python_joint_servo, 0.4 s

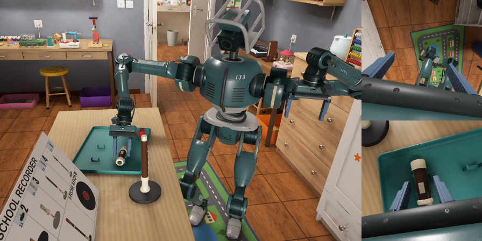R joints 115 77 -135 115 -106 36 -158, 477 -333 36, 52 22 -83, 39 -92 0, 48. L joints 151 76 -114 119 121 -113 63, 301 338 293, 0 0 -100, 27 -96 0, 110. Torso joints 257. Base. Camera 1323 271 718, -83 -33 -45, -39 92 4
right.servo_j([2.014, 1.345, -2.359, 2.005, -1.858, 0.634, -2.763])
right.gripper.move(0.048)
left.servo_j([2.640, 1.319, -1.991, 2.082, 2.111, -1.978, 1.092])
left.gripper.move(0.110)
torso.move(0.257)
base.move(0.000, 0.000, 0.000)

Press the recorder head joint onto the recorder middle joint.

right.servo_j([1.957, 1.346, -2.320, 1.999, -1.881, 0.623, -2.754])
left.servo_j([2.642, 1.316, -1.989, 2.077, 2.115, -1.981, 1.092])
torso.move(0.255)
